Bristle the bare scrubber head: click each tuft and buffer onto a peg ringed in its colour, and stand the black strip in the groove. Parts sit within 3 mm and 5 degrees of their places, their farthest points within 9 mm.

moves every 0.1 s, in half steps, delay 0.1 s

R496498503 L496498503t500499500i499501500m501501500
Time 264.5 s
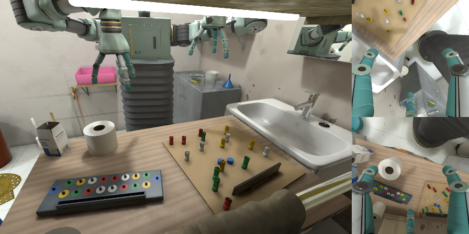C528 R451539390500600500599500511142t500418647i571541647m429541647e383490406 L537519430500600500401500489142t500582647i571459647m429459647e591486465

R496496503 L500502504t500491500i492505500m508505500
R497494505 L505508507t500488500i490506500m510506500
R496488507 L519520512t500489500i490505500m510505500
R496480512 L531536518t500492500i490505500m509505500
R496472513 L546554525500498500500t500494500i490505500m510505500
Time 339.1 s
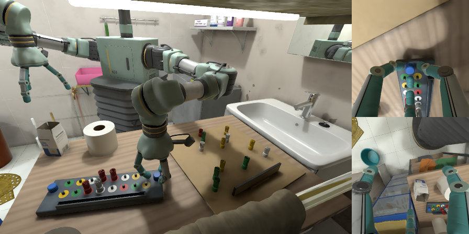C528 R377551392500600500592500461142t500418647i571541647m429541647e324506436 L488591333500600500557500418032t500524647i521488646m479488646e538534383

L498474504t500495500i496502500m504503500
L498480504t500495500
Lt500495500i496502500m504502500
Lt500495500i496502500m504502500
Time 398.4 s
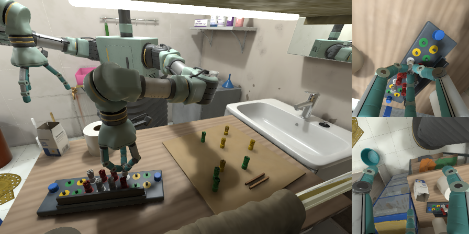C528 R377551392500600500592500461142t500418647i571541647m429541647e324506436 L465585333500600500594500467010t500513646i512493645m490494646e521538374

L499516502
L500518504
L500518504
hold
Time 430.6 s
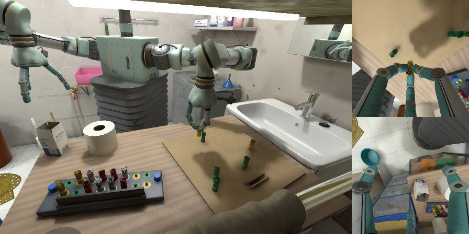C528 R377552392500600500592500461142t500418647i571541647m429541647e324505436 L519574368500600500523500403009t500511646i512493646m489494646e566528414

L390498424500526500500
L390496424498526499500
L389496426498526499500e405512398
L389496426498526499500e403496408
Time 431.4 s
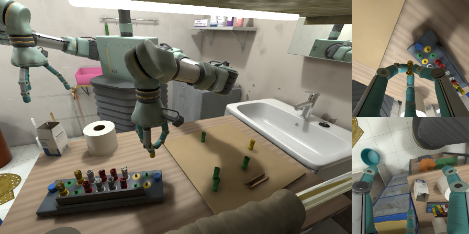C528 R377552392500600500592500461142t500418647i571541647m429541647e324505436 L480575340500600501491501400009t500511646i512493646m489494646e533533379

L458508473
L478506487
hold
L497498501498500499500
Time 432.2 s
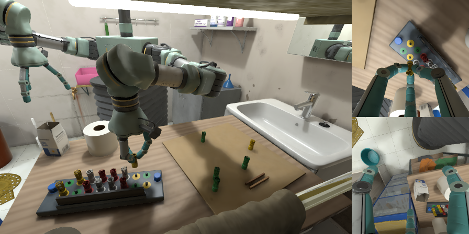C528 R377551392500600500592500461142t500418647i571541647m429541647e324505436 L472576334500600500487500401009t500511646i512493646m489494646e527533376

hold
L498506504
L500514504
L501524503
L501526503
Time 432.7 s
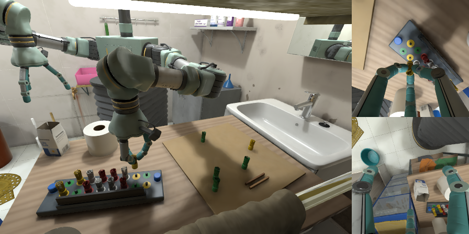C528 R377552392500600500592500461142t500418647i571541647m429541647e324505436 L472579335500600500488500401009t500511646i512493646m489494646e527534376

L499528502
L498524504
L499518502
L498514504
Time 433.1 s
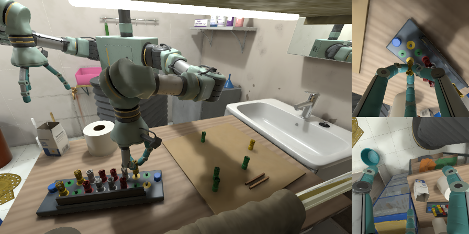C528 R377552392500600500592500461142t500418647i571541647m429541647e324505436 L473584335500600500487500401009t500511646i512493646m489494646e527537377

L499514502
L499516502
L499518502
L498518504
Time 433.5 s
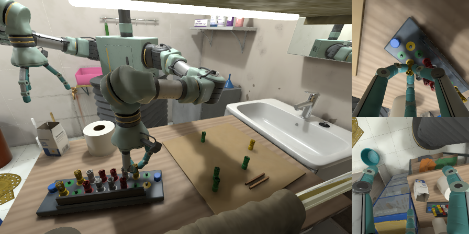C528 R377551392500600500592500461142t500418647i571541647m429541647e324505436 L472587334500600500488500401009t500511646i512493646m489494646e528539377

hold
hold
L501510503t500479486m529515477
hold
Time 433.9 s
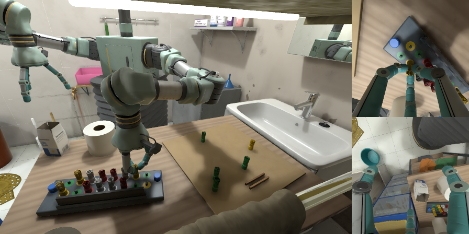C528 R377551392500600500592500461142t500418647i571541647m429541647e324505436 L472587334500600499488499401009t500511645i512493645m489494646e528540377

L501510503
hold
L501514503
L501520503
L501524503
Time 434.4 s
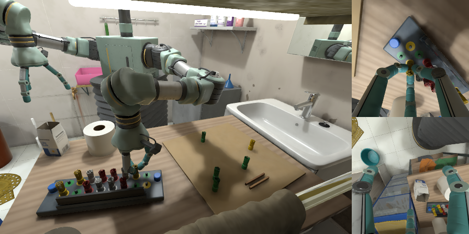C528 R377551392500600500592500461142t500418647i571541647m429541647e324505436 L472587334500600499488499401009t500511645i512493645m489494645e528540377

L501526503t500478486m528516478
hold
L501526503
hold
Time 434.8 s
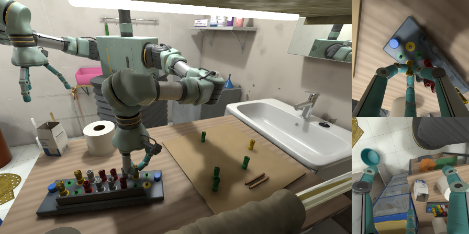C528 R377551393500600500592500461142t500418647i571541647m429541647e324505436 L472588334500600499488499401009t500511645i512493645m489494645e528540377

hold
L501520503
L501508503
L501500503
L500494504
L500492504
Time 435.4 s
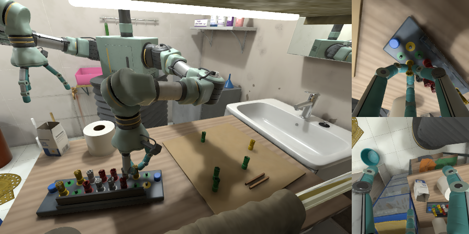C528 R377552392500600500592500461142t500418647i571541647m429541647e324505436 L472588334500600500488500401009t500511645i512493645m489494645e527539377

hold
hold
Lt500483490i478513485m523513484
L499496502t500494497i492505496m508505496
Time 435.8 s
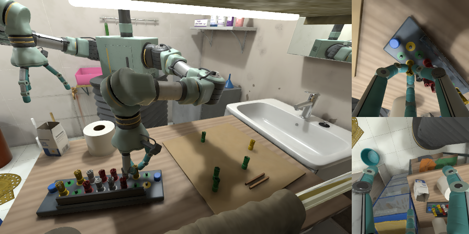C528 R377551392500600500592500461142t500418647i571541647m429541647e324505436 L472587335500600500487500401010t500512645i512493645m489494646e528539377

L499498502t500501500i501500500m499500500
Lt500502500i502499500m499499500
L499496502t500502500i502499500m498499500
L499486502
L503474504m499499499
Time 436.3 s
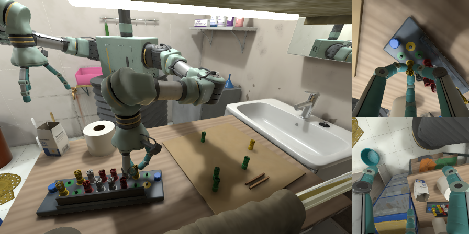C528 R377551392500600500592500461142t500418647i571541647m429541647e324505436 L472587334500600500488500401015t500515646i514492646m486493646e528539377

L515460510
L536452518
L569460527t500502500m499499500
L597476539t500505500i503498500m497498501
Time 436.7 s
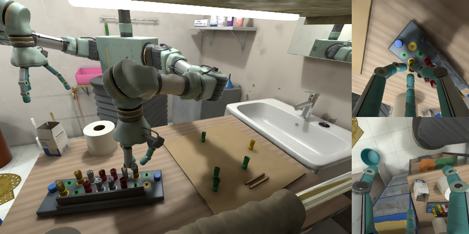C528 R377552392500600500592500461142t500418647i571541647m429541647e324505436 L476581336500600500488500401016t500515646i515492646m485492645e533535379

L617490547
L625496550t500504501i503498501
L625496550
L626498548m499499501
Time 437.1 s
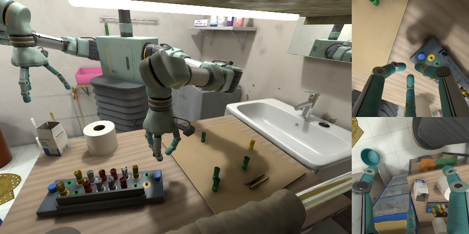C528 R377551392500600500592500461142t500418647i571541647m429541647e324505436 L497579344500600500488500401024t500520646i518490646m483490646e550533393

L626496548
L627498549
L626496551
L626496548
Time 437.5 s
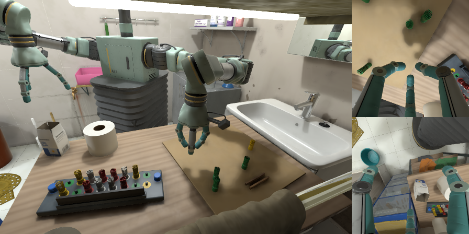C528 R377551392500600500592500461142t500418647i571541647m429541647e324505436 L520579352500600500488500401026t500521646i518490647m482490647e564529410

L626496548
L626498548
L626498551
L625498550
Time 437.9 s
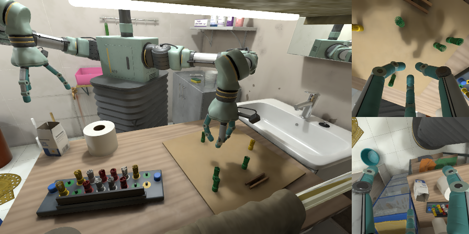C528 R377551392500600500592500461142t500418647i571541647m429541647e324505436 L543579360500600500487500401026t500521646i518490647m482489647e572524427

L626498548
L624500547
L610504543
L589510537
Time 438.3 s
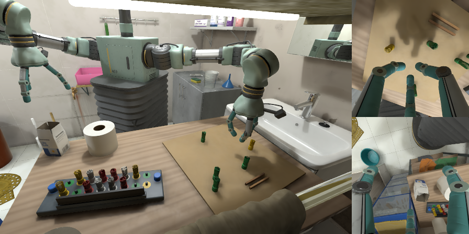C528 R377551392500600500592500461142t500418647i571541647m429541647e324505436 L566580369500600500488500401026t500521646i518490647m482489647e575520440

L557516524
L531516513
L513510506
L503502504
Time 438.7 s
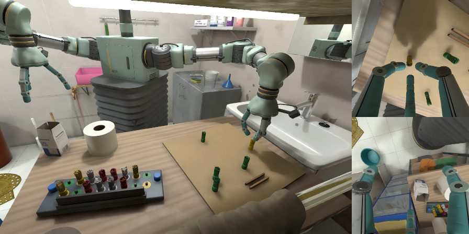C528 R377551392500600500592500461142t500418647i571541647m429541647e324505436 L576583373500600500487500401026t500521646i518490647m482489647e575519443

hold
hold
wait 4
L499502502
L499508502
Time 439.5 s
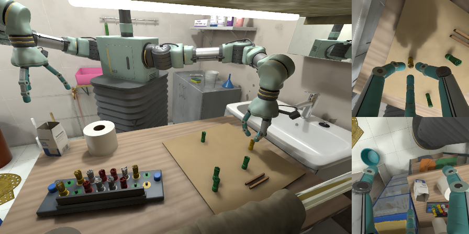C528 R377551392500600500592500461142t500418647i571541647m429541647e324505436 L576583373500600500488500401026t500521646i518490647m482489647e575519443

L499518502
L498524504
L499526502t500495500i495503500m505503500
L498522504
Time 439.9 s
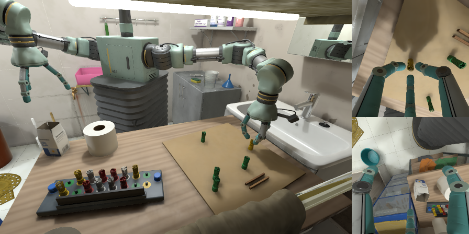C528 R377551392500600500592500461142t500418647i571541647m429541647e324505436 L576588373500600500488500401024t500520647i517490647m483490647e575520443

L499512502t500495500i495503500m505503500
Lt500495500i495503500m505503500
L499498502t500495500i495503500m505503500
Lt500499500i498501499m502501499
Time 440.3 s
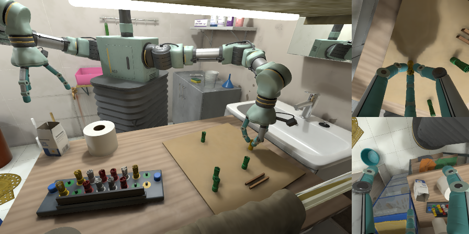C528 R377551392500600500592500461142t500418647i571541647m429541647e324505436 L576589373500600500487500401013t500514647i513493648m487493648e575520443

Lt500491495i487507492m514508492
Lt500482489i476514482m524514482
L499492502t500476484i470517475m531518474
L496482503t500477485i471517476m530517475
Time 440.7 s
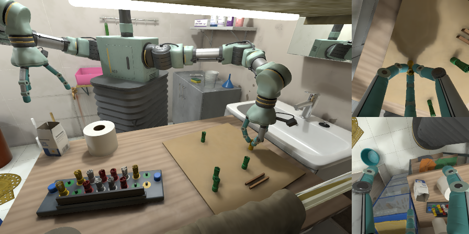C528 R377552392500600500592500461142t500418647i571541647m429541647e324505436 L576590373500600500488500401009t500513646i511494646m489494646e575520443

L493464501500498500500m529517476
L487446498500496500500t500478486
L468432489500492500500
L441428475500488500500
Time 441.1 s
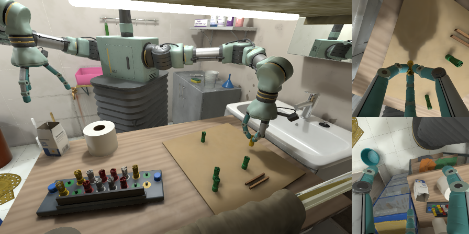C528 R377551392500600500592500461142t500418647i571541647m429541647e324505436 L574582372500600500490500401009t500512645i511494646m489493646e575518443

L413438459500486500500
L393458450500484500500
L383478447500484500500
L379490447500484500500
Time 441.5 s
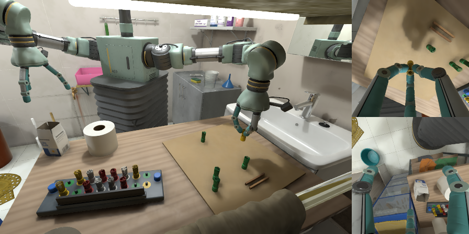C528 R377552392500600500592500461142t500418647i571541647m429541647e324505436 L557573363500600500499500400009t500512645i511494646m489493646e573520432

L379494447500484500500
L378496444499484502500
L378498444499484502500
L378498444500484500500e443544394
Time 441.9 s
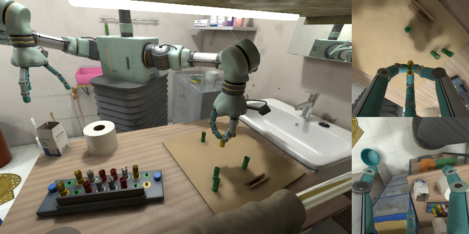C528 R377552392500600500592500461142t500418647i571541647m429541647e324505436 L535573353500600500509500400009t500512645i511494646m489493646e566527415

L378496444500484500500e433536396
L378496444500484500500
L379496447500484500500
L379498447500484500500e415510409
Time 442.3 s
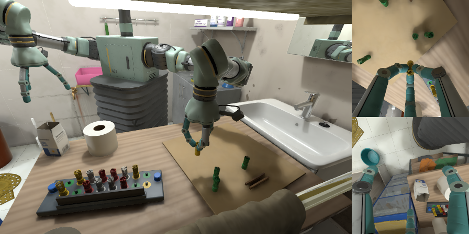C528 R377552392500600500592500461142t500418647i571541647m429541647e324505436 L513573343500600501519501402009t500512645i511494646m489493646e554533397

L380496445497484501500e414498417
L380498445497484501500e409488422
L387498449498486499500e409486431
L403502457500488500500
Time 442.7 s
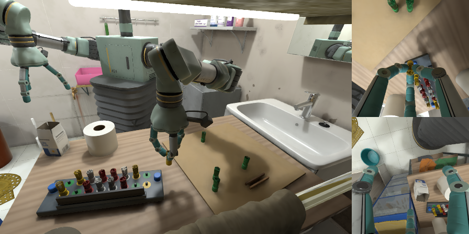C528 R377552392500600500592500461142t500418647i571541647m429541647e324505436 L492573332500600500529500404009t500512645i511494646m489493646e538532383

L426504468
L452506481
L475506492
L490502497
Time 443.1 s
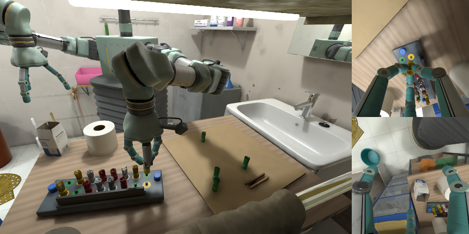C528 R377552392500600500592500461142t500418647i571541647m429541647e324505436 L481575327500600500532500405009t500512645i511494646m489493646e529532377

hold
hold
hold
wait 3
L500506504
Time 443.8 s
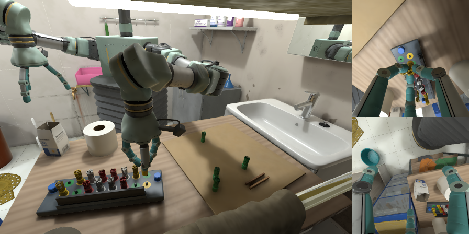C528 R377551392500600500592500461142t500418647i571541647m429541647e324505436 L481575327500600500532500405009t500512645i511494646m489493646e529532377

L502516505
L502528505
L500532504
L498530504
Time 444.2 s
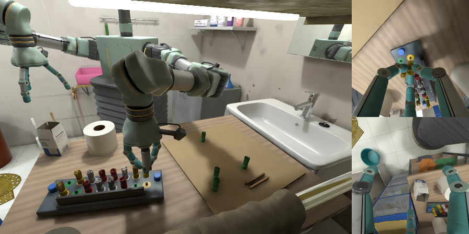C528 R377551392500600500592500461142t500418647i571541647m429541647e324505436 L482580327500600500532500405009t500512645i511494646m489493646e529535378

L498526504
L499520502
L501516503
L499514502
